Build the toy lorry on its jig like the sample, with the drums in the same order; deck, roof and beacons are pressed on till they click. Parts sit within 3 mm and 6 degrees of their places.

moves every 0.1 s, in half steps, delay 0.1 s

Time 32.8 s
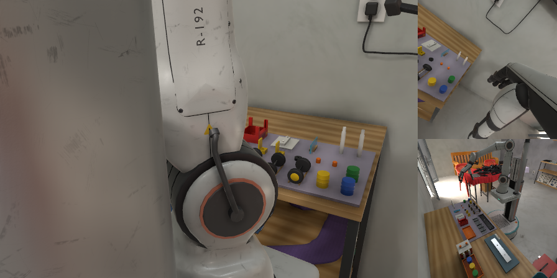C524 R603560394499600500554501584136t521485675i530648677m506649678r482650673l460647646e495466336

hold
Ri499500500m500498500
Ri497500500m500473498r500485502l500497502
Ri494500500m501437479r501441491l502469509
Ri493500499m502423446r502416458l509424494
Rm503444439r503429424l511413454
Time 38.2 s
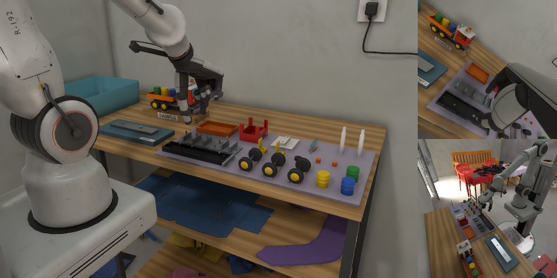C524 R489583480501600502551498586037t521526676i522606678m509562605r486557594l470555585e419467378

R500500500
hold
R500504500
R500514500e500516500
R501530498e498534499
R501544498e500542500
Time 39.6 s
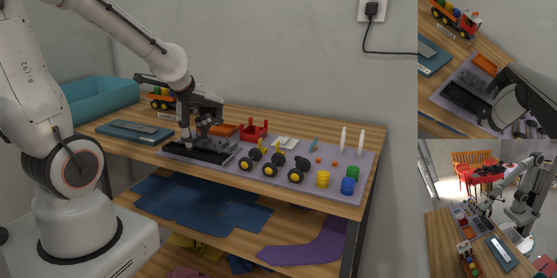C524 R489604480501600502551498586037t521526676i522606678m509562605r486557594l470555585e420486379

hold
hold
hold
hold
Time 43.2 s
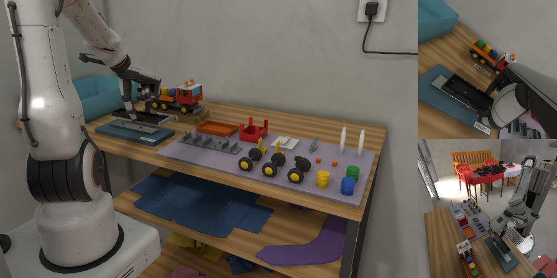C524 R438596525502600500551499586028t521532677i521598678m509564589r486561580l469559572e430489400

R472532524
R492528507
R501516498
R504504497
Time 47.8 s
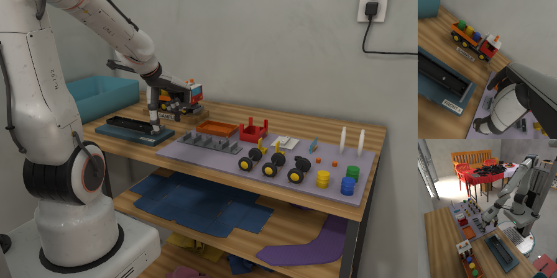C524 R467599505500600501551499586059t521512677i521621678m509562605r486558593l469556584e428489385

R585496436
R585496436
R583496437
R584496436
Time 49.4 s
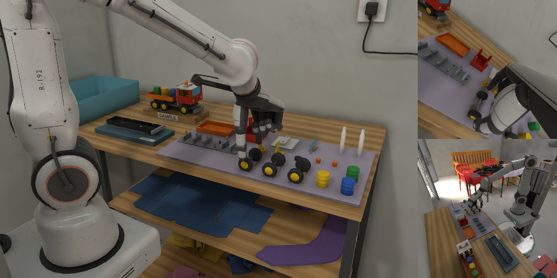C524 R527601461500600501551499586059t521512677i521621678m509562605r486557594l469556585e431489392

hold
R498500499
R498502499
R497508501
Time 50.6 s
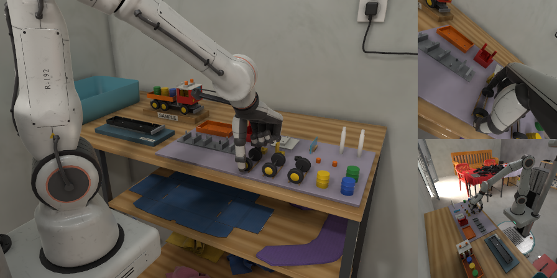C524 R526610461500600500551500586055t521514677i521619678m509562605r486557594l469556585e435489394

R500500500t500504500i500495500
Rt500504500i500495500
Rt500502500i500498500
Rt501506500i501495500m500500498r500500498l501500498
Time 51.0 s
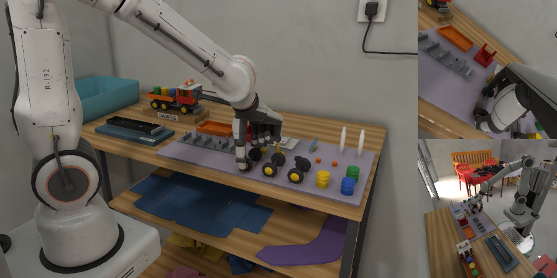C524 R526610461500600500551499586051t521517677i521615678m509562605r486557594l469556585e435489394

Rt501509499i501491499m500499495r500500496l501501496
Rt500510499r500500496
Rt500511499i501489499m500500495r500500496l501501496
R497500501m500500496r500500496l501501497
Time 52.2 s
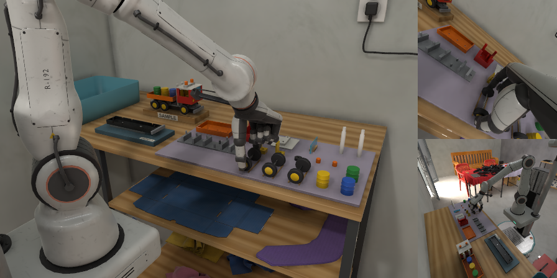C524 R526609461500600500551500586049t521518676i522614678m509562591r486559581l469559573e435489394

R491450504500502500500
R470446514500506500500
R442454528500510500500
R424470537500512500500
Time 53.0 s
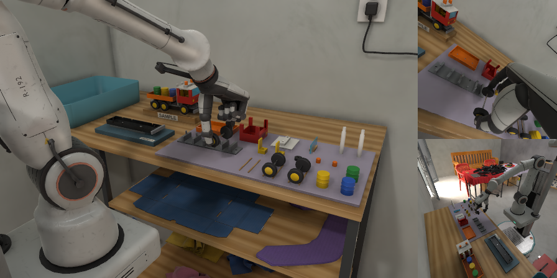C524 R503596473501600500561499579050t521518676i522614678m509564590r486560580l469560572e417491380

R403498551
R403498555
R408500558501502503500
R412502564
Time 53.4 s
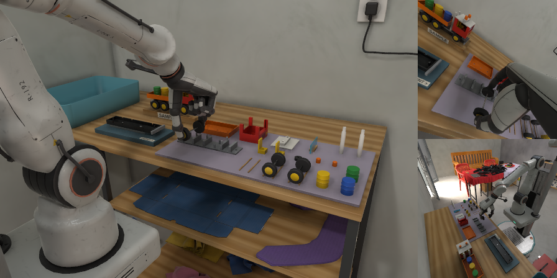C524 R483595484501600500561499579050t521518676i522614678m509564590r486560580l469560572e418492371

R416502569501498503500
R418500574501494503500t502510499i500489499m500500499r500501499
R424500580501492503500
R428500582501490503500
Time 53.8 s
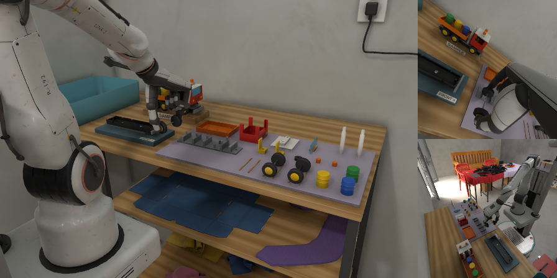C524 R464595499502600500560499580050t522518676i521614678m509564589r486560579l469560572e426491375

R432504582501488503500
R434510583501488503500
R445524570501492503500
R457532556
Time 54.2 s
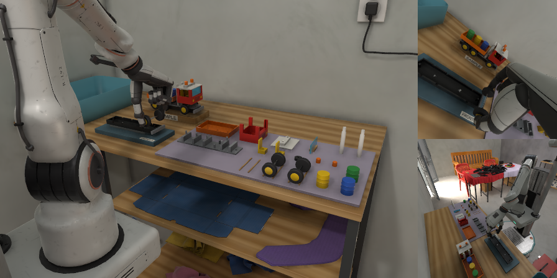C524 R449597517502600499553500585050t523518676i521614678m509564589r486561579l469560572e430489391

R476536533t499511500
R492532511
R503518499
R504504497504500502500
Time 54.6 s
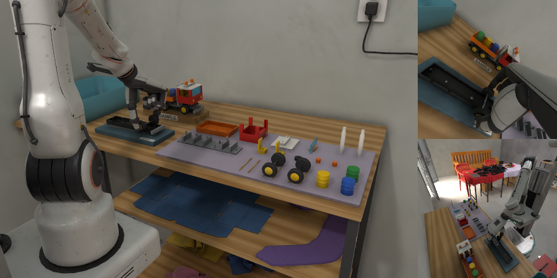C524 R444604523501600499552500585050t521518677i521614678m509564589r486561579l469560572e430490402

hold
hold
hold
hold
R504498497
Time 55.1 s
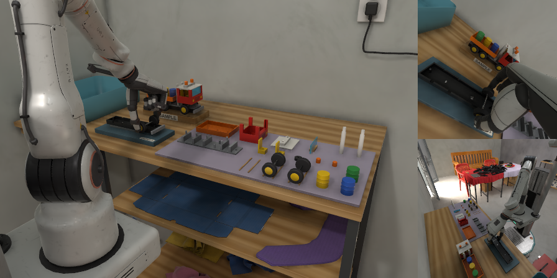C524 R444605523501600500552499585050t521518677i521614678m509564589r486561579l469560572e430490402

hold
hold
R501498498
R501500498500498500500
R500502500
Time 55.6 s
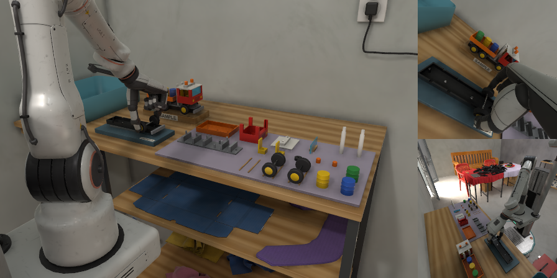C524 R445605523501600500552499585050t521518677i521614678m509564589r486561579l469560572e430490402

R500504500499498502500
R500504500
R501506498
R501506498
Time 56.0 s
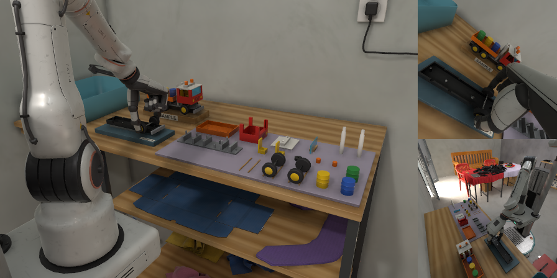C524 R445606524500600500551500586050t521518677i521614678m509564589r486561579l469560572e431490402

R501506498
R501504498
R501504498
R501502498
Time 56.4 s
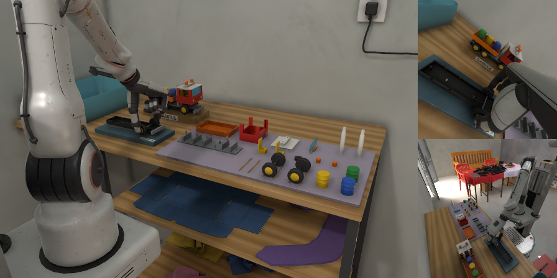C524 R445607523500600500551500586050t521518677i521614678m509564589r486561579l469560572e431490403

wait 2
Rt500508500i501493500
R502498496t500502500i500498500
Rt500499500i500501500
Rt500499500i500501500
Rt500498500i500502500
R501496498t500497500i500502500
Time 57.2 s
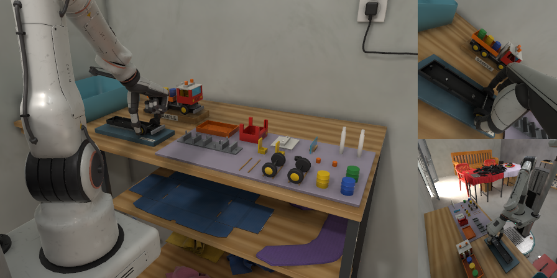C524 R445607523500600500551500586052t521516677i521616678m509564589r486561579l469560572e431490403

R501486498t500495500i500505500m500499503r500499502l500499502
R501474498t500497500i500503500m500499508r500499505l501497504
R509466491t500498500i500503500m500497510r500498505l501497508
R524464481m500499510r500498509l501499504
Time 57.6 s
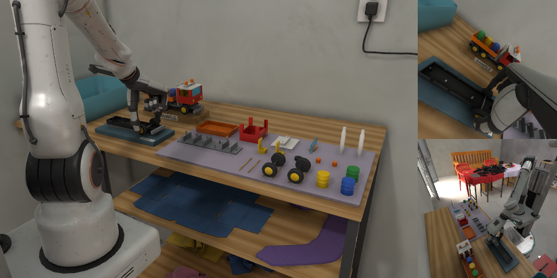C524 R445605523500600500551500586058t521512677i521620678m509563592r486559581l469558574e431490402

R549472463m500500508r500499506l500500502
R571484447m500501506r500500505l500500502
R584492438r500500503
R588494436r500500503l500500502
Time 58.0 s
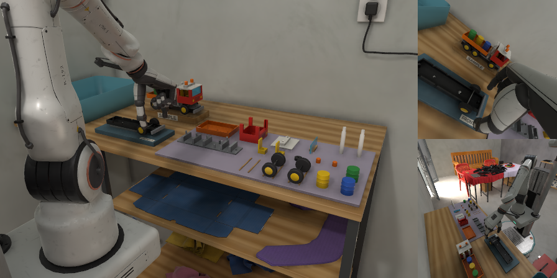C524 R454599516500600500551500586058t521512677i521621678m509562604r486558590l469557579e430489393

R590496432499500497500r500500503l501500502
R589496434r500499502l501500502
R589498434l501500502
R589498434l500499502
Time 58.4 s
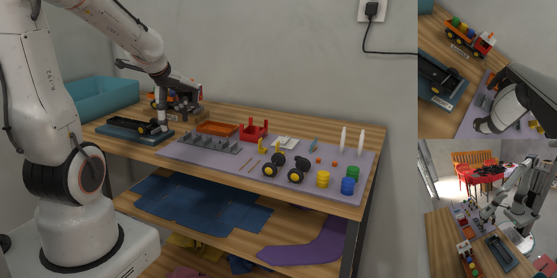C524 R473598502500600501551499586058t521512677i521621678m509562605r486558593l469557582e427489384

R589496434
R589498434
R589498434l501500501
R589498434
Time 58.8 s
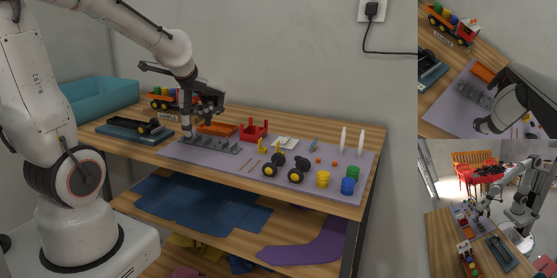C524 R492598489500600501551499586058t521512677i521621678m509562605r486557594l469556584e423490382

R587498433
R587500433
R589500434
R588500436
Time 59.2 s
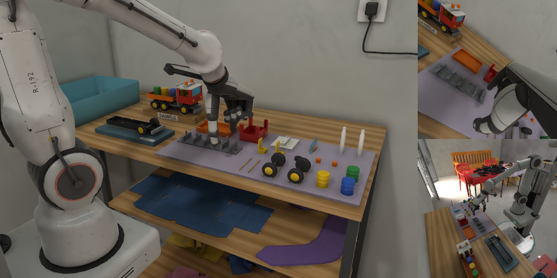C524 R512597474500600501551499586058t521512677i521621678m509562605r486557594l470556585e424489387

R589498434
R584500436
R579506440
R571512447
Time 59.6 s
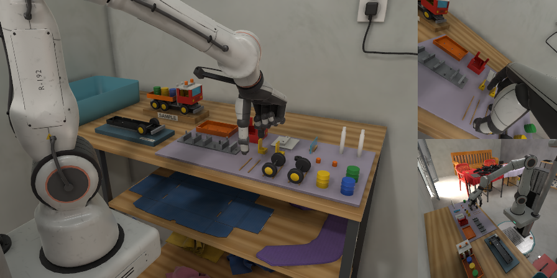C524 R531597460500600501551499586058t521512677i521621678m509562605r486557594l470556585e432489392

R545518467
R520522483
R507516495
hold
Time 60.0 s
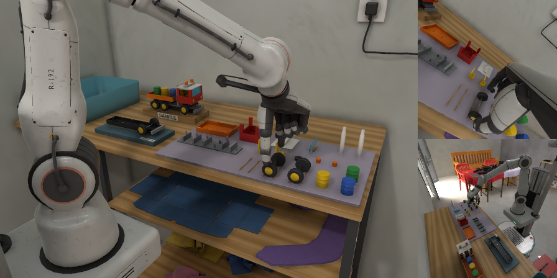C524 R541601452500600501551499586058t521512677i521621678m509562605r486557594l470556585e441490395

R497500501
hold
hold
hold
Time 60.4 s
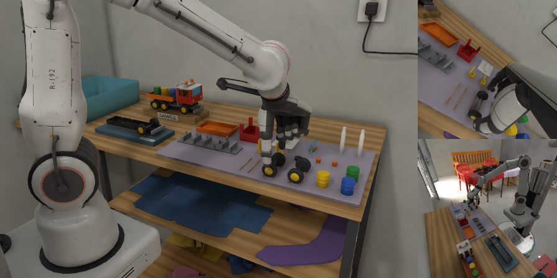C524 R542602452500600501551499586058t521512677i521621678m509562605r486557594l470556585e441490395

R497498501
hold
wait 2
R497508501
R497518501502500501500
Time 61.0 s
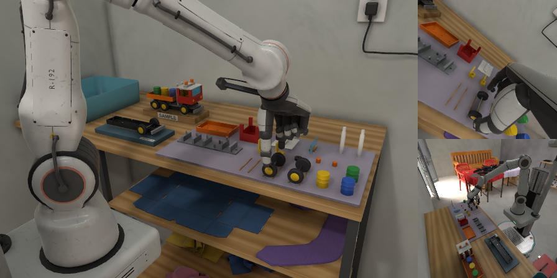C524 R541601453500600501551499586058t521512677i521621678m509562605r486557594l470556585e441490395

R500528500
R501532498
R498526499
R498518499t500502500i500497500
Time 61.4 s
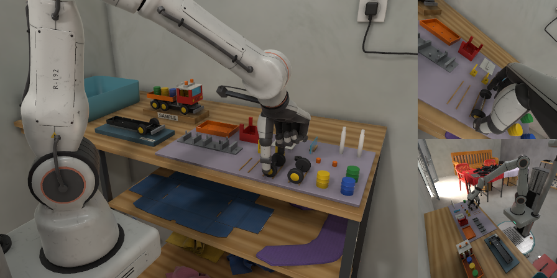C524 R541607453500600501551499586058t521512677i521621678m509562605r486557594l470556585e444490396

R500510500t500504500i500495500
R500504500
Rt500503500i500495500
Rt500503500i500495500
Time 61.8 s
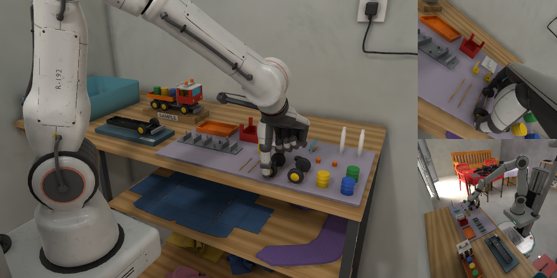C524 R541610453500600501551499586053t521515677i521617678m509562605r486557594l470556585e445490396

Rt500503500i500495500
Rt500501500i501498500
Rt500505500i501495500m500500498r500501498l500500498
Rt500509499i501492499m500499495r500500496l500500496
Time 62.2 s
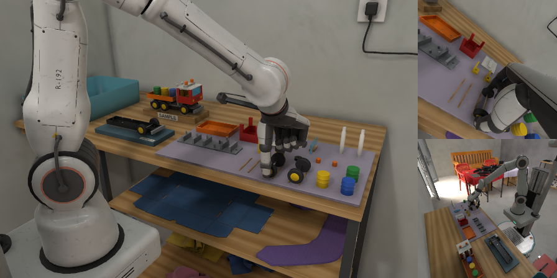C524 R541610453500600501551499586051t521515677i521614678m509562605r486557594l470556585e445490396

Rt501510499i501491499r500500496l501500496
R498486499t501511499i501490499m500500495r500500496l501501496
R497472501t501511499i501489499m500500495r500500496l501501496
R494454503500502500500r500500496
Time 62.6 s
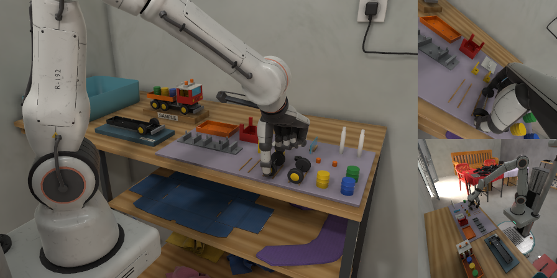C524 R541608453500600501551499586049t522517677i522613678m509561599r486557589l470556580e445490396

R482446509500504500500m500500496r500501496l500501497
R456450524500508500500m500500496r500501496l500501497
R429460540500512500500
R414474552500514500500m500501496r499501496l500501497
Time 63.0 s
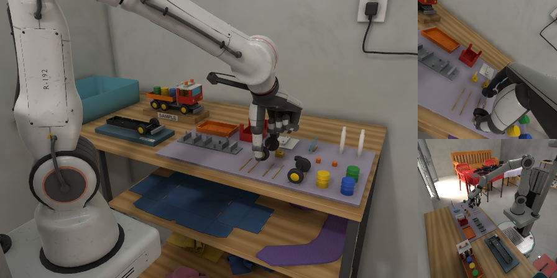C524 R535598456500600501555499583049t522517677i522613678m509561594r486558584l470558575e436489393

R408486555499512502500
R408496555499508502500
R405498556m500502498r500502499l500501499
R405498556502500501500
